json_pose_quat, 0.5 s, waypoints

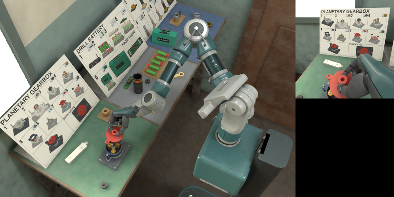R 480 56 149, 7 62 -78, 99 -10 1, 10, tips 15 29 124, 15 64 125, 7 45 63, -11 43 56, -22 42 51. Base. Camera 39 548 1265, 29 -51 -81, -88 -47 -2
{"arm": {"position": [0.480, 0.056, 0.149], "rotation": [0.219, -0.699, -0.634, -0.249], "gripper": 0.010, "thumb": [0.015, 0.029, 0.124], "index": [0.015, 0.064, 0.125], "middle": [0.007, 0.045, 0.063], "ring": [-0.011, 0.043, 0.056], "little": [-0.022, 0.042, 0.051]}, "base": [0.000, 0.000, 0.000]}

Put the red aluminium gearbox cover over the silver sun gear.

{"arm": {"position": [0.477, 0.085, 0.130], "rotation": [0.248, -0.615, -0.716, -0.219], "gripper": 0.000, "thumb": [0.017, 0.046, 0.119], "index": [0.018, 0.048, 0.121]}}
